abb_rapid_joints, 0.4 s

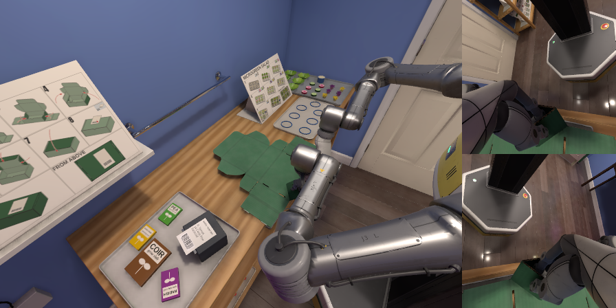R joints 59 51 -83 129 61 -60 -49, 481 -89 55, 47 -7 -88, -62 68 -39, 0, tips 18 44 133, 26 57 135, 7 56 134, -11 55 131. L joints 51 49 -73 129 61 -67 -52, 478 89 55, 47 7 -88, 62 69 38, 0, tips 18 -44 133, 26 -57 136, 7 -56 134, -11 -55 130. Torso joints 711. Base. Camera 346 639 762, 46 -55 -69, -80 -60 -5
T_ROB_R: MoveAbsJ [59.0,50.5,-83.2,129.1,61.5,-60.0,-48.6], vmax, fine, tool0;
T_ROB_R: g_MoveTo 0.0;
T_ROB_R: Set_thumb [17.5,43.9,133.4];
T_ROB_R: Set_index [25.7,57.1,135.1];
T_ROB_R: Set_middle [7.1,56.3,134.1];
T_ROB_R: Set_ring [-11.2,54.5,131.1];
T_ROB_L: MoveAbsJ [50.7,48.7,-73.3,129.4,61.1,-67.4,-52.3], vmax, fine, tool0;
T_ROB_L: g_MoveTo 0.0;
T_ROB_L: Set_thumb [17.5,-43.9,133.3];
T_ROB_L: Set_index [26.0,-57.2,135.5];
T_ROB_L: Set_middle [7.2,-56.2,134.5];
T_ROB_L: Set_ring [-10.8,-54.9,130.4];
Set_torso [710.8];
Set_base [0.0,0.0,0.0];

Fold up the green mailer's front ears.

T_ROB_R: MoveAbsJ [43.9,49.6,-80.3,135.6,23.6,-68.8,-18.9], vmax, fine, tool0;
T_ROB_R: Set_thumb [20.4,81.5,112.6];
T_ROB_R: Set_index [20.8,37.6,124.8];
T_ROB_R: Set_middle [6.3,48.3,130.2];
T_ROB_R: Set_ring [-11.0,49.0,128.7];
T_ROB_L: MoveAbsJ [36.8,46.9,-72.3,136.1,24.0,-73.5,-25.4], vmax, fine, tool0;
T_ROB_L: Set_thumb [21.2,-81.5,111.9];
T_ROB_L: Set_index [20.0,-35.7,124.4];
T_ROB_L: Set_middle [6.2,-48.3,130.9];
T_ROB_L: Set_ring [-10.7,-50.9,128.2];
Set_base [0.0,-0.2,0.0];
